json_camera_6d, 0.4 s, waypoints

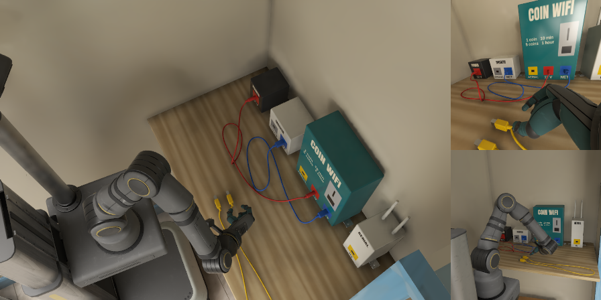R 35 175 1433, -22 -37 90, 95 -29 11, 14, tips 12 21 104, 12 58 105, 6 36 62. Base. Camera 2254, -4 -43 -90
{"arm": {"position": [0.035, 0.175, 1.433], "rotation": [-0.224, -0.881, -0.417, 0.950, -0.293, 0.108], "gripper": 0.014, "thumb": [0.012, 0.021, 0.104], "index": [0.012, 0.058, 0.105], "middle": [0.006, 0.036, 0.062]}, "base": [0.000, 0.000, 0.000]}

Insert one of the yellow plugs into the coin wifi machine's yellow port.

{"arm": {"position": [0.017, 0.157, 1.479], "rotation": [-0.243, -0.875, -0.419, 0.940, -0.319, 0.120], "gripper": 0.013, "thumb": [0.012, 0.021, 0.104], "index": [0.012, 0.058, 0.105], "middle": [0.006, 0.037, 0.062]}, "base": [0.000, 0.000, 0.000]}
